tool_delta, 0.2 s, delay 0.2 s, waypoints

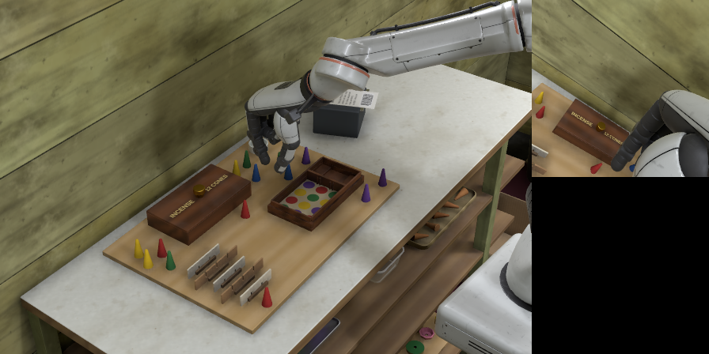R -6 957 1360, -4 100 5, -74 -6 67, 4, tips 22 47 177, 22 83 178, 9 62 105, -14 57 94, -30 55 85. Camera 1182, -1 59 81, 100 2 0

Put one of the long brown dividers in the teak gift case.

R583472529507501501496t500505498i501494498m500500498r500501497l501501498
